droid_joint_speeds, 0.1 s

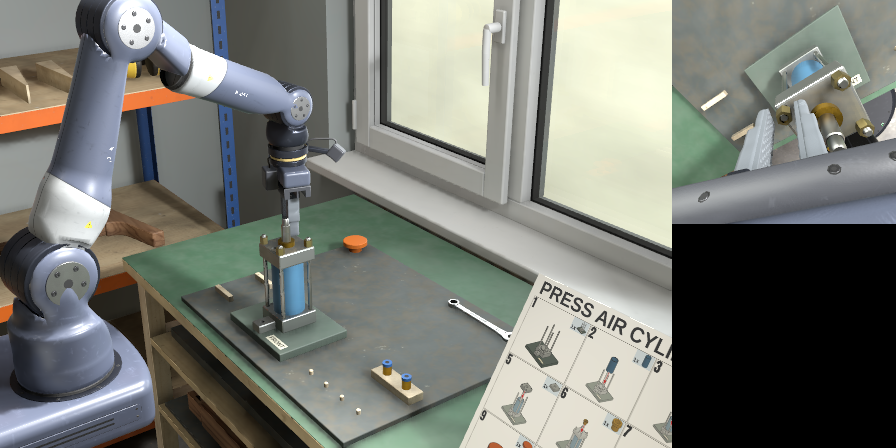R joints -7 30 86 1 64 -157, 501 56 198, -1 1 -100, -29 -96 -1, 22. Torso joints 471. Base. Camera -233 -1166 826, 52 76 -40, 82 -57 -2

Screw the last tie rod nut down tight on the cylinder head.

[-0.03, -0.02, 0.03, -0.07, -0.03, 0.06, 0.80, 0.000, 0.000, 0.000, 0.00]
